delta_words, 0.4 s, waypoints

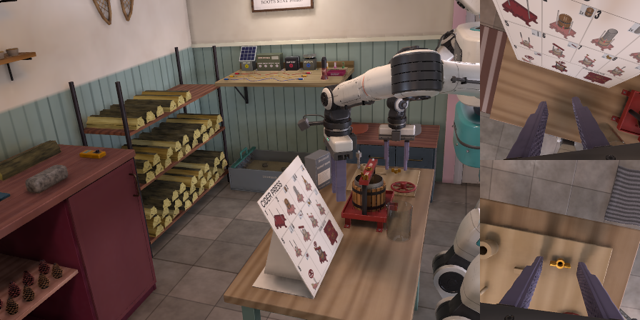R 545 758 1723, 1 100 0, 93 -1 -36, 57. L 209 558 1133, 0 100 0, -2 0 100, 41. Base. Camera 1445, -3 36 93, 100 9 0

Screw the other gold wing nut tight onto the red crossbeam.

R right 1 down 6 tipaway 0 close 33 L right 0 B500500500
